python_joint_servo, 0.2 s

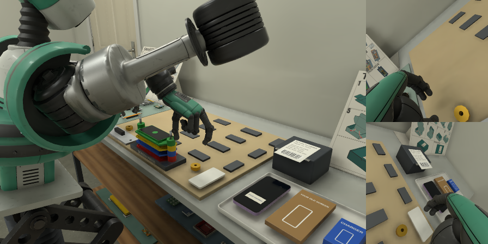R joints 134 45 -118 140 84 -103 149, 368 -185 124, 1 -1 -100, 49 -87 1, 70, tips 15 4 125, 24 89 125, 7 89 126, -10 40 66, -21 39 60. L joints 75 92 -73 142 52 -61 59, 420 263 75, 1 -1 -100, -100 2 -1, 36, tips 15 -21 124, 24 -72 125, 7 -72 125, -10 -40 66, -21 -39 60. Torso joints 193. Base. Camera -77 -699 437, 59 72 -37, 77 -64 -3
right.servo_j([2.344, 0.792, -2.057, 2.450, 1.459, -1.803, 2.602])
right.gripper.move(0.070)
right.move_thumb(0.015, 0.004, 0.125)
right.move_index(0.024, 0.089, 0.125)
right.move_middle(0.007, 0.089, 0.126)
right.move_ring(-0.010, 0.040, 0.066)
right.move_little(-0.021, 0.039, 0.060)
left.servo_j([1.316, 1.606, -1.278, 2.480, 0.905, -1.068, 1.038])
left.gripper.move(0.036)
left.move_thumb(0.015, -0.021, 0.124)
left.move_index(0.024, -0.072, 0.125)
left.move_middle(0.007, -0.072, 0.125)
left.move_ring(-0.010, -0.040, 0.066)
left.move_little(-0.021, -0.039, 0.060)
torso.move(0.193)
base.move(0.000, 0.000, 0.000)

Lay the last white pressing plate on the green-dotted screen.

right.servo_j([2.295, 0.814, -2.108, 2.423, 1.444, -1.822, 2.731])
right.move_ring(-0.010, 0.040, 0.065)
left.servo_j([1.316, 1.607, -1.277, 2.481, 0.905, -1.068, 1.039])
left.move_middle(0.006, -0.072, 0.125)
left.move_little(-0.020, -0.038, 0.059)
